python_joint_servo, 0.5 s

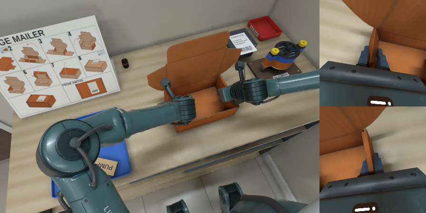R joints 108 39 -122 113 -121 59 -93, 520 -156 28, 54 1 -84, 1 -100 0, 9. L joints 116 18 -127 107 -111 55 -81, 519 63 50, 55 -1 -83, 0 -100 1, 23. Torso joints 300. Base. Camera 196 175 678, 46 -10 -88, -29 -96 -5
right.servo_j([1.878, 0.674, -2.123, 1.978, -2.115, 1.024, -1.630])
right.gripper.move(0.009)
left.servo_j([2.031, 0.311, -2.213, 1.875, -1.938, 0.968, -1.421])
left.gripper.move(0.023)
torso.move(0.300)
base.move(0.000, 0.000, 0.000)

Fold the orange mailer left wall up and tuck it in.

right.servo_j([1.852, 0.676, -2.136, 1.974, -2.170, 1.007, -1.606])
right.gripper.move(0.008)
left.servo_j([1.983, 0.335, -2.218, 1.871, -1.992, 0.977, -1.415])
left.gripper.move(0.008)
